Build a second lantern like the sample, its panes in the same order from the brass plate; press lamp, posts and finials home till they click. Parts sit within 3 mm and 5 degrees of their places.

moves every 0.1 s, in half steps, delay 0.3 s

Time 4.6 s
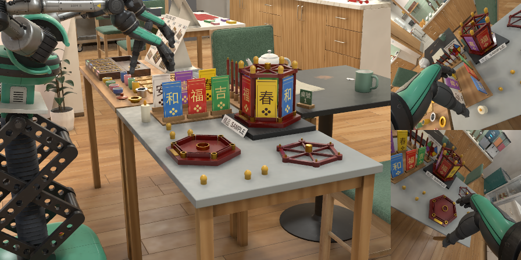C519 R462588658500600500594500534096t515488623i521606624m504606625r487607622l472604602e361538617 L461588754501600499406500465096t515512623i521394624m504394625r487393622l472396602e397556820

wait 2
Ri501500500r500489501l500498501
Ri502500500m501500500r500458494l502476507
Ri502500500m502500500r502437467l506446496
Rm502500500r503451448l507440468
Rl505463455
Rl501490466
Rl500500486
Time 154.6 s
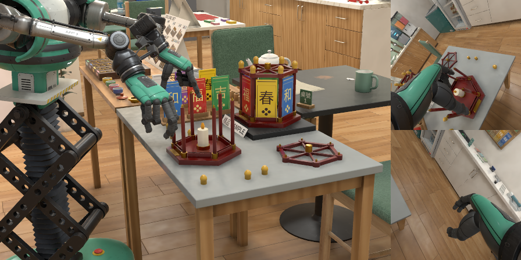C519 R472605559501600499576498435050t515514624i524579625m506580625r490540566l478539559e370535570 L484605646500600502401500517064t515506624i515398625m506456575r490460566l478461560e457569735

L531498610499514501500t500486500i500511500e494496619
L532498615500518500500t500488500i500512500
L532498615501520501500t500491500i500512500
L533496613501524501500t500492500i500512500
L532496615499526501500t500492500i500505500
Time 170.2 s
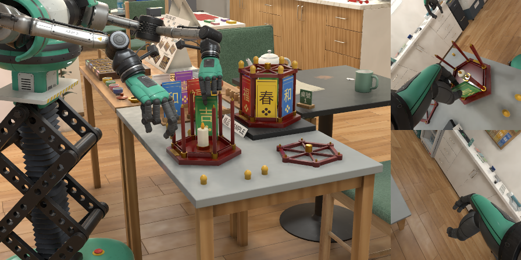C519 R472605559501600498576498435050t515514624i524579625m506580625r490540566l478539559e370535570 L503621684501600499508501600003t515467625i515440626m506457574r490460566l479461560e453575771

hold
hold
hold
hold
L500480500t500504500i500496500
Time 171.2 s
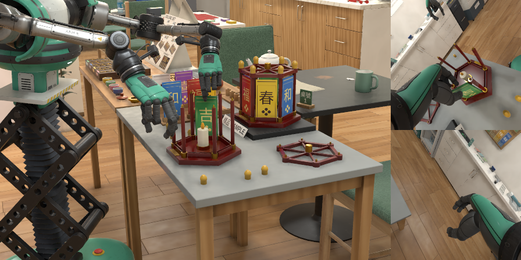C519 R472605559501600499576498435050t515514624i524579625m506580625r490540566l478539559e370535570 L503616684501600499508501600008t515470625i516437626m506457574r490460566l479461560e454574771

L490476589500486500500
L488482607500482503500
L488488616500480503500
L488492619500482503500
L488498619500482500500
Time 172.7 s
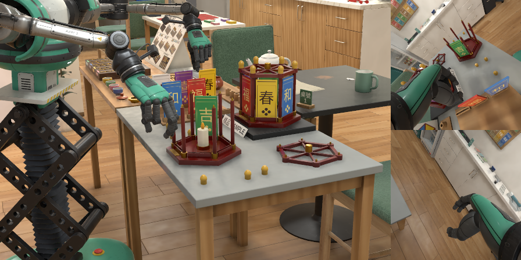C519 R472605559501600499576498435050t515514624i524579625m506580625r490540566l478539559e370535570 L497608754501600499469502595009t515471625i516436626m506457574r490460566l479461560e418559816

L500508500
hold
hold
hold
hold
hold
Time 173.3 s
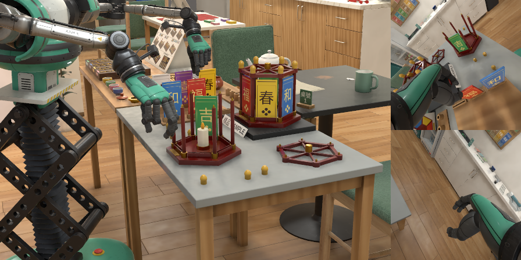C519 R472605559501600499576498435050t515514624i524579625m506580625r490540566l478539559e370535570 L496613759501600499467501594009t515471625i516436626m506457574r490460566l479461560e415558817

hold
L501498499
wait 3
L499514504
L499528507500502500500
L497542506
L499546501
L500540500
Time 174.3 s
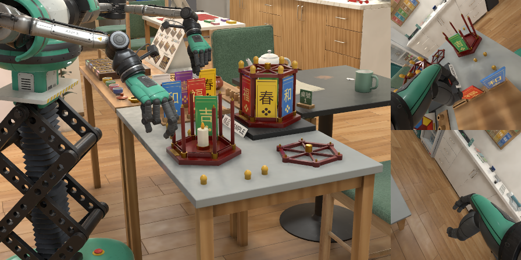C519 R472605559501600498576498435050t515514624i524579625m506580625r490540566l478539559e370535570 L497613759501600499467501594009t515471625i516436626m506457574r490460566l479461560e416559817

L500526500
L500512500
hold
L500500500
Lt500496500i500504500
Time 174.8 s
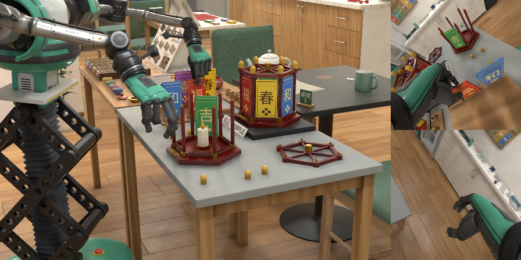C519 R472605559501600498576498435050t515514624i524579625m506580625r490540566l478539559e370535570 L497623759500600499467501595009t515471625i516436626m506457574r490460566l479461560e416561816

Lt500494500i500506500
Lt500494500i501507500
Lt500495500i501507500
Lt500495500i501507500
Lt500495500i501506499
Lt500498499i500504499
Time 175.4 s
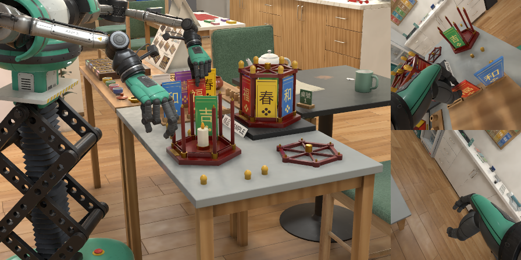C519 R472605559501600498576498435050t515514624i524579625m506580625r490540566l478539559e370535570 L497624759501600499467501595001t515466625i516442626m506457574r490460566l479461560e416561816

Lt500494498i501507498m500500499r500500499l500500499
Lt500491497i501509497m500500497r500500497l501500497
Lt501491497
Lt501490497i502510497m500500497r500500497l501500497
Lm500500497r500500497l500500498
L500490500t501491497m500500497l500500498
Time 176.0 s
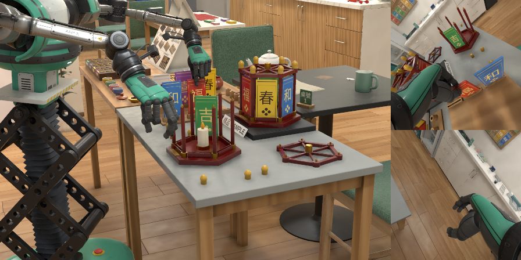C519 R472605559501600498576498435050t515514624i524579625m506580625r490540566l478539559e370535570 L497624759501600499467501595000t515463625i516447626m506457574r490460565l479461559e416561816

L500474500i501509497m500500497r500500497l500500498
L500454500
L500438500m500500497r500499498l500499498
L499422499
L499404496500498500500
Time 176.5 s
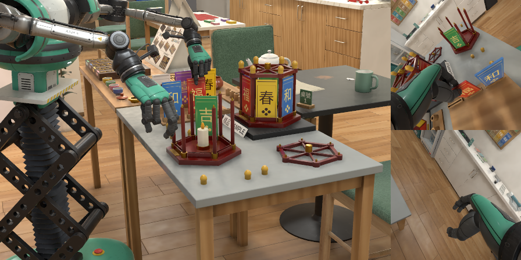C519 R472605559501600498576498435050t515514624i524579625m506580625r490540566l478539559e370535570 L497623759500600499467501595000t516463625i517448626m506457569r491460560l479461555e416560816

L500390489500494500500i501507498m500499498r499499499l500499499
L499384482500492500500
L497386472500488500500
L496390462499484501500
L495394449500478503500e528488489
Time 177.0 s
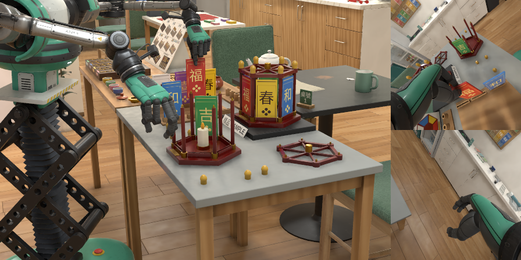C519 R472605559501600498576498435050t515514624i524579625m506580625r490540566l478539559e370535570 L496601758501600499466501594000t515464625i517449626m506456565r490459558l479460552e415557817

L493400439501474501500
L490410428500468500500
L489422418500464500500
L488436411500460500500
L488448408500460500500
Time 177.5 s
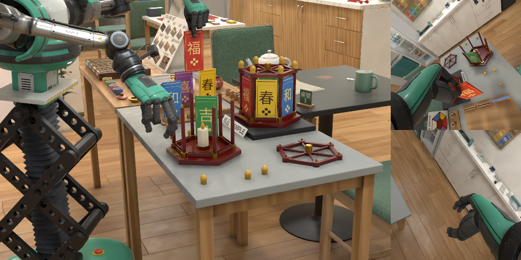C519 R472605559501600498576498435050t515514624i524579625m506580625r490540566l478539559e370535570 L495574748500600499451501587000t515463625i517448626m506456564r490458557l478459552e420554815

L486462409500460500500
L486472409500460500500
L486480409500458500500
L486484409500458500500
L486492409500460500500t503490497r500499499e557474430
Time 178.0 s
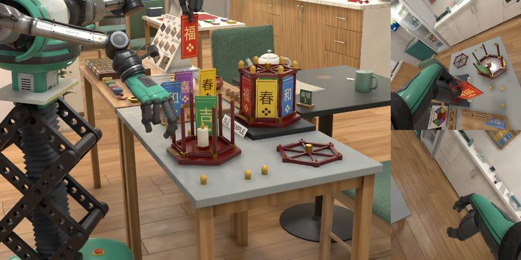C519 R472605559501600498576498435050t515514624i524579625m506580625r490540566l478539559e370535570 L492560729500600499428501570000t515463625i517448626m506456564r490458557l478459552e434552806

L486496409499460499500e553470422
L488502411500460500500e550472414
L488506411500460500500e546474407
L486512409500460500500e537468404
L486516409500460500500e526454407
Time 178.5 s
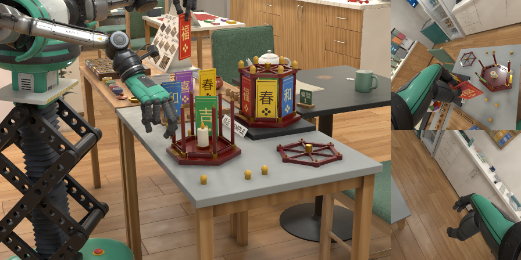C519 R472605559501600498576498435050t515514624i524579625m506580625r490540566l478539559e370535570 L488556706500600499409500541000t515463625i517448626m506456564r490458557l478459552e449546788

Re500502500 L486520409500460500500e516436408
L488524411500460500500e503432404
L486530412499460499500e492428401
L486534412499460499500e485438394
L488538419499462499500e486466395
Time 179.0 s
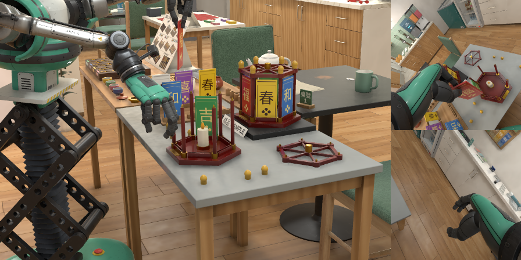C519 R472605559501600498576498435050t515514624i524579625m506580625r490540566l478539559e370535570 L485559681499600499400499504000t516463625i517448626m506456564r490457557l478459552e457536765

L489544429500468500500e491496402
L493542448500476500500e495512429
L496536470
L499522490499496499500
L499510499
